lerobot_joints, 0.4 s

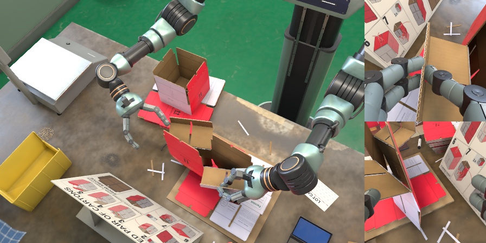R joints 33 24 54 84 -86 9, 630 -254 234, 28 86 -43, 93 -36 -11, 104, tips 0 -61 146, 12 60 147, -12 60 147. L joints 36 -5 67 38 -82 31, 665 36 232, 28 -68 -68, -90 -43 6, 0, tips 0 5 145, 12 -8 145, -12 -8 146. Torso joints 893. Base. Camera 943 203 1151, -37 -36 -85, -55 83 -12
{"right_j1.pos": 33.5, "right_j2.pos": 24.0, "right_j3.pos": 54.2, "right_j4.pos": 84.2, "right_j5.pos": -86.0, "right_j6.pos": 8.6, "right_grip.pos": 82, "right_thumb_x.pos": 0.0, "right_thumb_y.pos": -61.1, "right_thumb_z.pos": 145.7, "right_index_x.pos": 11.5, "right_index_y.pos": 59.7, "right_index_z.pos": 146.7, "right_middle_x.pos": -11.5, "right_middle_y.pos": 59.7, "right_middle_z.pos": 146.8, "left_j1.pos": 36.0, "left_j2.pos": -5.2, "left_j3.pos": 67.0, "left_j4.pos": 37.9, "left_j5.pos": -81.9, "left_j6.pos": 30.7, "left_grip.pos": 0, "left_thumb_x.pos": 0.0, "left_thumb_y.pos": 5.0, "left_thumb_z.pos": 144.8, "left_index_x.pos": 11.5, "left_index_y.pos": -8.0, "left_index_z.pos": 145.4, "left_middle_x.pos": -11.5, "left_middle_y.pos": -7.9, "left_middle_z.pos": 145.5, "t1.pos": 893.5, "forward.pos": 0.0, "left.pos": 0.0, "turn_left.pos": 0.0}

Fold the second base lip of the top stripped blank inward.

{"right_j1.pos": 23.8, "right_j2.pos": 25.6, "right_j3.pos": 60.9, "right_j4.pos": 90.6, "right_j5.pos": -79.7, "right_j6.pos": 8.4, "right_grip.pos": 82, "right_thumb_x.pos": 0.0, "right_thumb_y.pos": -61.5, "right_thumb_z.pos": 145.5, "right_index_x.pos": 11.5, "right_index_y.pos": 60.0, "right_index_z.pos": 146.7, "right_middle_x.pos": -11.5, "right_middle_y.pos": 60.0, "right_middle_z.pos": 146.7, "left_j1.pos": 36.0, "left_j2.pos": -5.2, "left_j3.pos": 67.0, "left_j4.pos": 38.0, "left_j5.pos": -81.8, "left_j6.pos": 30.6, "left_grip.pos": 0, "left_thumb_x.pos": 0.0, "left_thumb_y.pos": -22.1, "left_thumb_z.pos": 127.9, "left_index_x.pos": 11.5, "left_index_y.pos": 19.3, "left_index_z.pos": 128.0, "left_middle_x.pos": -11.5, "left_middle_y.pos": 16.2, "left_middle_z.pos": 131.9, "t1.pos": 893.5, "forward.pos": 0.0, "left.pos": 0.0, "turn_left.pos": 0.0}
